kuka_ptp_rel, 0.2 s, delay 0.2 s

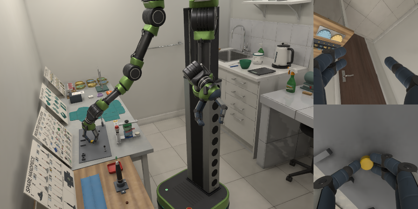R joints 7 25 36 -42 -34 -114, 603 -328 821, 0 0 -100, -73 68 0, 15, tips 0 -17 145, 12 16 146, -12 16 146. L joints 36 -4 134 -45 -78 -108, 389 562 1228, 41 46 -79, -38 87 31, 67, tips 0 42 145, 12 -42 147, -12 -41 147. Torso joints 827. Base. Camera 1051 1188 1705, -51 -76 -40, -81 58 -8

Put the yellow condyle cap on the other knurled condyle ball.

R: PTP_REL {A1 -0.04, A2 -4.03, A3 10.63, A4 5.35, A5 -5.43, A6 -6.39}
R: GRIP(0.1)
L: PTP_REL {A1 0.09, A2 -0.06, A3 0.07, A4 0.08, A5 0.04, A6 -0.03}
L: GRIP(67.2)
